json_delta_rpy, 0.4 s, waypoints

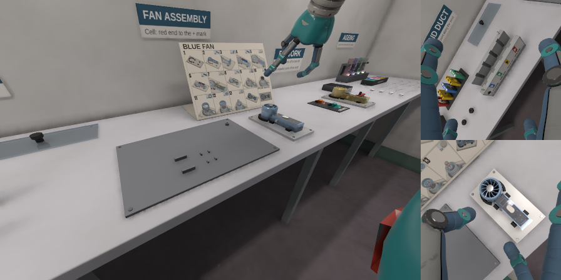R 381 -530 200, 39 -28 -88, -90 10 -43, 50, tips 0 -32 123, 93 0 111, 0 32 123, -94 0 111. L 268 372 369, 69 -37 -62, -46 -89 1, 126, tips 0 73 123, 73 0 123, 0 -73 123, -73 0 123. Base. Head -38 32. Camera 147 -55 250, 67 -53 -52, -62 -79 0

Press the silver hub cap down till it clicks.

{"done": true}
